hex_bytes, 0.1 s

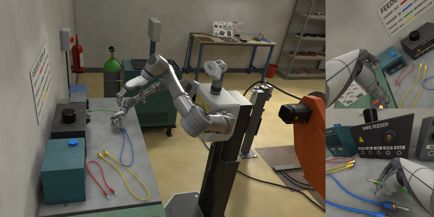R -243 1120 1646, 16 73 -66, -96 -5 -28, 1, tips 18 37 122, 19 62 124, 7 47 73, -11 44 64. L -96 613 1153, 0 100 0, 97 0 24, 104, tips 9 10 133, 25 -112 135, 6 -113 135, -11 -113 131. Base. Camera 2019, 5 48 87, 100 -9 0

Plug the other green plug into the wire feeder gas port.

80B8007F5800800800FFF8068197E98097EE7E98008007F38008067F3800800800800800800000800800800800800800800800800800800800800800800
